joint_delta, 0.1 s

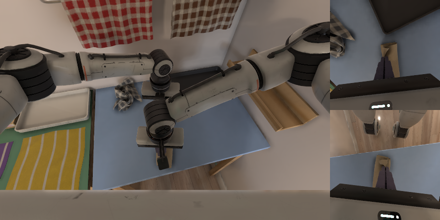R joints 87 6 -115 108 78 -67 107, 313 13 40, 2 0 -100, 4 100 0, 2. L joints 79 9 -101 73 85 -76 -118, 484 16 41, -2 0 -100, -6 -100 0, 2. Torso joints 377. Base. Head 0 56. Camera 141 0 573, 56 0 -83, 0 -100 0

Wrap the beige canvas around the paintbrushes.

R499496501496502499500499 L500505500504499501499498 B500500500
